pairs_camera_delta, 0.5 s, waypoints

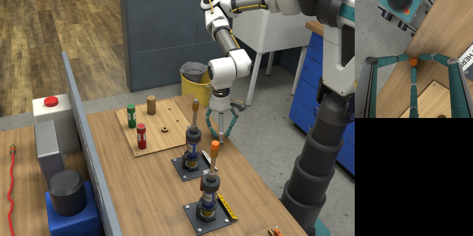R 166 71 1245, 9 77 63, -91 32 -27, 34, tips 0 -23 200, 20 12 199, -20 11 199. Base. Camera 804, 2 -80 -60

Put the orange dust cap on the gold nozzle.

position x=+0 y=+0 z=+0 grip=-15 thumb thumb_x=+0 thumb_y=+9 thumb_z=-2 index index_x=-10 index_y=-5 index_z=-2 middle middle_x=+10 middle_y=-5 middle_z=-2
